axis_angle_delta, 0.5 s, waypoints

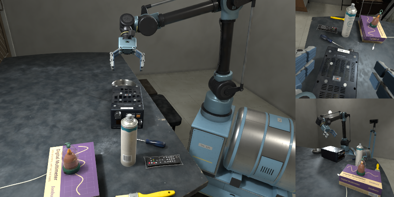R 652 503 251, -41 65 -64, 85 53 0, 120. Camera 185 1304 631, 35 -79 -50, -90 -44 7

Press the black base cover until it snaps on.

position: 0.2 -0.5 3.1; rotation: 0.84 0.49 -0.24 0.3; gripper: 12.0
